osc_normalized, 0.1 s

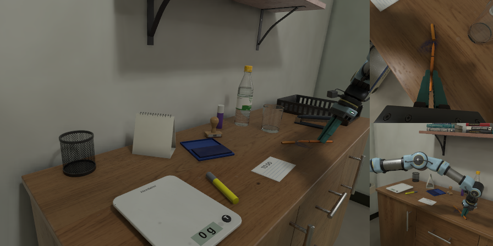R 288 -819 21, 38 17 -91, 43 -90 1, 7. Camera 439 144 324, 37 -88 -30, -91 -40 5

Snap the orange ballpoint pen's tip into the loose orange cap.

[0.001, 0.000, 0.000, 0.000, 0.000, 0.000, 1.00]
